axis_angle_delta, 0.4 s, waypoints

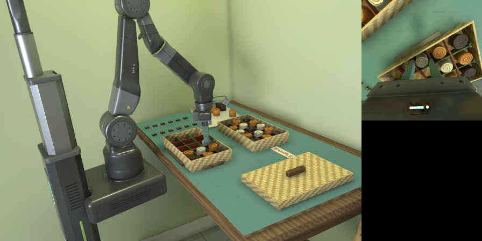R 375 -108 60, -1 0 -100, -56 -83 0, 37. Base. Camera -274 -1042 554, 47 81 -34, 84 -53 -10

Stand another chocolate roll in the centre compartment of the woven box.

position: 2.0 2.9 5.1; rotation: 0.00 -0.27 -0.96 0.3; gripper: 4.3
base: 0.0 0.0 0.0
